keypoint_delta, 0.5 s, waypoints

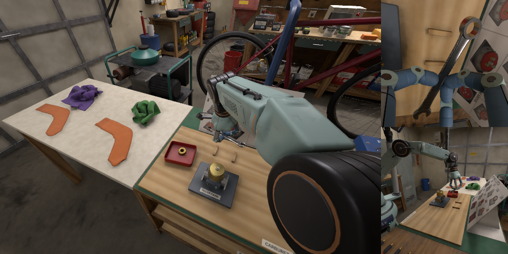R 143 464 439, 21 96 17, 67 -26 69, 6, tips 0 -18 132, 7 5 133, -4 6 133. Base. Camera 615, 0 69 73, 100 0 0

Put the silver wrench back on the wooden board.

R534602504481499517465503514t500507497i492494493m507493493
